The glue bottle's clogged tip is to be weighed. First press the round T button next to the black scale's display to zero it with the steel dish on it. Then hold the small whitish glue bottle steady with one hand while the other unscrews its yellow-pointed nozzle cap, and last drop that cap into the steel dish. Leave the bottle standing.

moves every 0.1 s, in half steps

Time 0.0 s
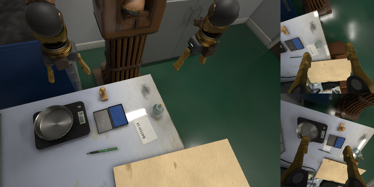C562 R454618322500600500594500535100e438518386 L559611340500600500594500535100e561527415

R498500504 L499500506
R496504502500502500500 L500506504501494506500
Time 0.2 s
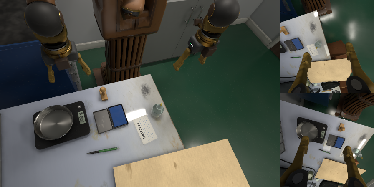C562 R454618322500600500594500535100e438518386 L560611341500600500593500536100e561527415

R496514500500508500460 L502520504504484516500
R494528499500514500460 L507538505507470527500
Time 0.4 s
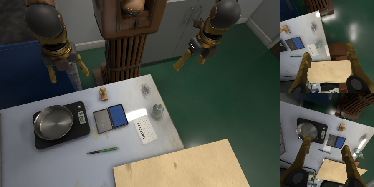C562 R454619322501600500594499533081e438518386 L560613341495600501591504540100e562527414

R494540499500518500460 L509552505510460537500
R492548497500522500460 L509562505511454543500
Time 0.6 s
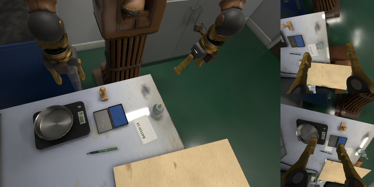C562 R453622321500600500596499529059e439519384 L560617341487599503587510548100e567530413

R492550497500524500460 L508566503511450545500
R490552497498524500460 L508566503511448547500
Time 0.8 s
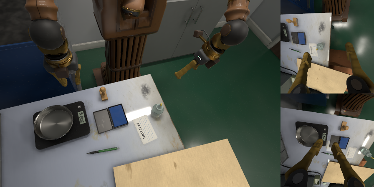C562 R453627321501600501598499521017e440521381 L561624341470595503574521564100e574534411

R492550497498524500473 L508566501511448547500
R492552499498524500500 L506566501511450547500
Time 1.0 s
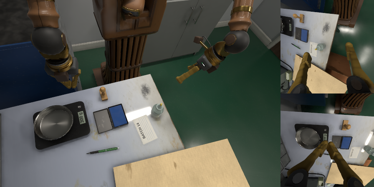C562 R452632320501600500599499514000e441522378 L562630340457590500560528575100e581538409

R492550499500524500500 L504566498511450547500
R492552499500524500500 L502566496511448547500
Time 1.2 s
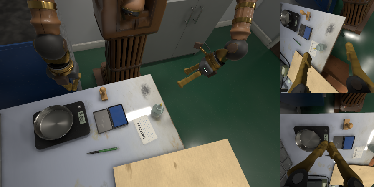C562 R451637320501600500600499507000e443524376 L562636340445583496544533584100e589544409

R494552499500524500500 L499564494511448547500
R494552499498524500500 L499564494511448547500
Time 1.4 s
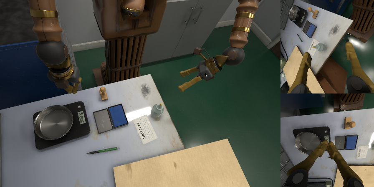C562 R451641319501600500600499499000e444527373 L562641339435575490526534590100e596550408

R494550499498524500500 L497564490511448547500
R494550501500524500500 L495564488511448547500
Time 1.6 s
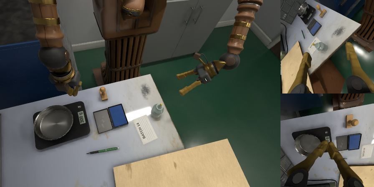C562 R451646319500600500600500492000e445529370 L562647338427566482507533594100e602557409

R494552501500524500500 L493562487511448547500
R494552501500524500500 L490562485511448547500
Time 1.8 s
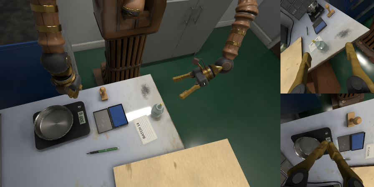C562 R450650319500600500599500485000e446532367 L561652336422557473488529595100e607566409

R496552500500524500500 L488562481511448547500
R496552500498522500500 L484560480509448547500
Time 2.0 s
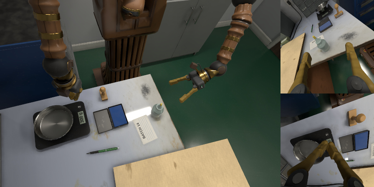C562 R450655319500600500598500478000e446535364 L560658334420547463470523593100e612575411

R498552500498524500500 L479558476509448547500
R496548502498522500500 L480552478509452545500
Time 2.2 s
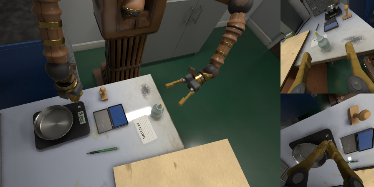C562 R450660318500600500596500472000e447538362 L559663332420537452454515588100e615585412

R498542502500520500500 L480544478508458539500
R496532502500514500500 L482532482507466531500
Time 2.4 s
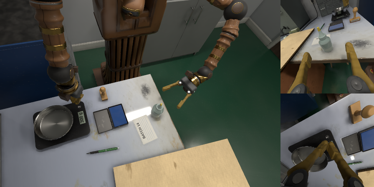C562 R450663318500600500594500466000e448540360 L557667330423530444443507582100e616594414

R498524502500512500500 L483522488504474524500
R498514504 L487512493502482516500
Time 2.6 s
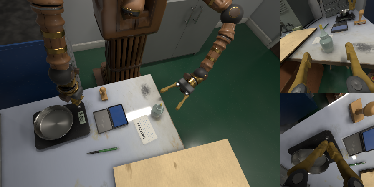C562 R450665318500600500593500463000e448542358 L556669329425525439437502578100e617600415

L494506499501490508500
hold
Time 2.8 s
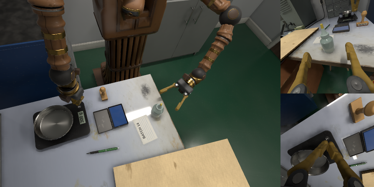C562 R450666318500600500593500462000e449543358 L556669328426524437435500576100e617602416

hold
hold
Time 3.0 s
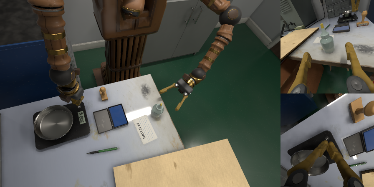C562 R450666319500600500593500462000e449543358 L556669328427524437435500576100e617602416

hold
hold
